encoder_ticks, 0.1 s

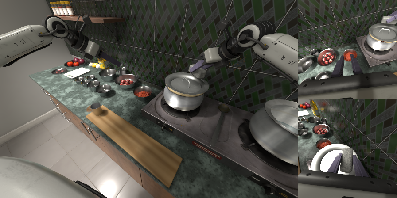R joints 92 12 -72 56 -103 62 6, 724 9 311, 56 44 -71, 61 -79 0, 44. L joints 114 77 -99 92 -78 56 -9, 595 414 329, 69 -28 -67, -37 -93 0, 27. Torso joints 400. Base. Head 23 40. Camera 149 33 548, 70 30 -65, 39 -92 0
3097,2186,1228,2689,878,2748,2117,44,3345,2929,920,3092,1163,2689,1950,27,400,0,0,2048,2311,2505

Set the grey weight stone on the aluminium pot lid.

3084,2190,1222,2700,870,2734,2123,34,3345,2929,920,3093,1162,2689,1950,27,400,0,0,2048,2311,2505
